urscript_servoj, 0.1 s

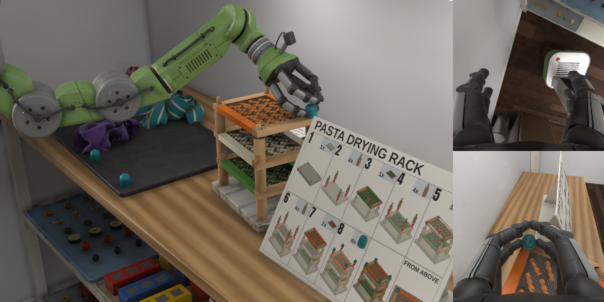R joints 36 36 43 41 102 103 -74, 509 -729 266, -8 -82 -57, -100 10 0, 0, tips 18 -4 146, 18 8 147, -18 19 147, -18 -18 146. L joints 55 -51 91 78 107 163 141, 246 436 69, 0 0 -100, 0 -100 0, 126, tips 18 74 147, 18 -74 147, -18 -74 147, -18 74 147. Torso joints 695. Base. Camera -744 -1438 803, 73 55 -41, 58 -81 -5
servoj([0.6283, 0.6284, 0.7553, 0.7090, 1.7859, 1.7992, -1.2836]) # right
rq_move(255) # right
set_thumb([0.018, -0.004, 0.146]) # right
set_index([0.018, 0.008, 0.147]) # right
set_middle([-0.018, 0.019, 0.147]) # right
set_ring([-0.018, -0.018, 0.146]) # right
servoj([0.9686, -0.8973, 1.5911, 1.3617, 1.8624, 2.8437, 2.4645]) # left
rq_move(0) # left
set_thumb([0.018, 0.074, 0.147]) # left
set_index([0.018, -0.074, 0.147]) # left
set_middle([-0.018, -0.074, 0.147]) # left
set_ring([-0.018, 0.074, 0.147]) # left
set_torso([0.695])
set_base([0.000, 0.000, 0.0000])

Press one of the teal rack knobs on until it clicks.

servoj([0.6277, 0.6296, 0.7549, 0.7079, 1.7852, 1.7992, -1.2835]) # right
set_thumb([0.018, -0.001, 0.144]) # right
set_index([0.018, 0.004, 0.145]) # right
set_middle([-0.018, 0.013, 0.145]) # right
set_ring([-0.018, -0.013, 0.144]) # right
